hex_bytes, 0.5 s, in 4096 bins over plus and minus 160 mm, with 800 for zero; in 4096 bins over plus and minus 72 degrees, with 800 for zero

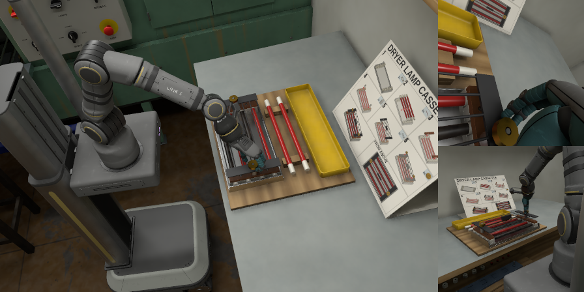R -26 910 655, -2 100 2, 77 3 -64, 35, tips 13 16 105, 20 63 106, 6 63 105. Base. Camera 1009, -11 78 62, 99 13 0

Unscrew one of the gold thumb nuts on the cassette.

8038048267FC800DFA913800800800800800800800800800800800800
